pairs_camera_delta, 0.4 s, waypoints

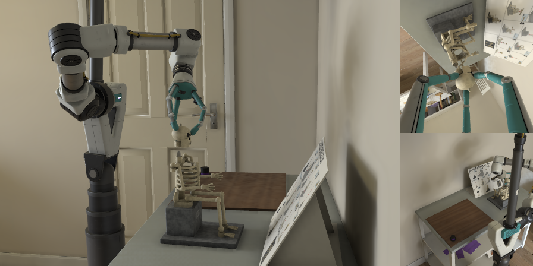R -49 -3 1222, 1 82 -58, 45 -52 -73, 41, tips 0 -27 199, 23 14 199, -23 14 199. Camera 485, -3 -99 -16

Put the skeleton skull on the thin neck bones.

position x=+1 y=+16 z=+3 rotation rx=-0.4 ry=-0.4 rz=-0.5 grip=-15 thumb thumb_x=+0 thumb_y=+11 thumb_z=-3 index index_x=-13 index_y=-6 index_z=-4 middle middle_x=+13 middle_y=-9 middle_z=-4
